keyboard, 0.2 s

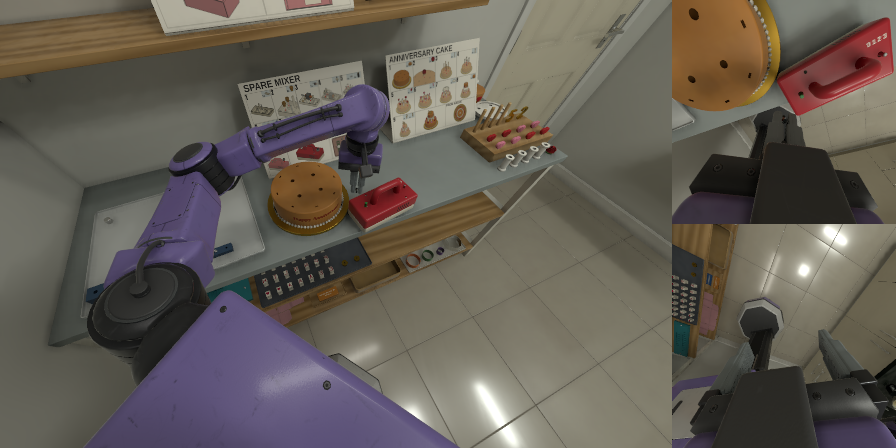R 423 249 13, 0 100 0, 86 0 -52, 94. L 55 465 444, -1 100 -1, 99 0 -15, 8. Base. Head 31 55. Camera 624, 0 82 57, 100 0 0

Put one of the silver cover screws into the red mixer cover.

L> d46 w12 q7 x8
